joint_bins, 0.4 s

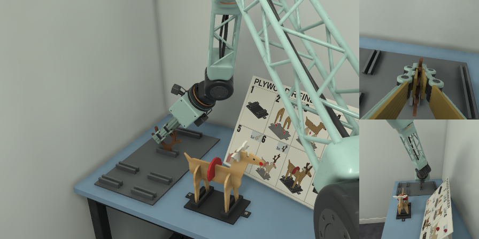R joints 46 63 92 -77 -32 36, 848 -600 65, 70 2 -72, 3 -100 0, 5. Torso joints 162. Camera -16 448 845, 53 -71 -47, -82 -56 -8

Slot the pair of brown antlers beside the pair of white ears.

128 122 131 123 129 134 0 128
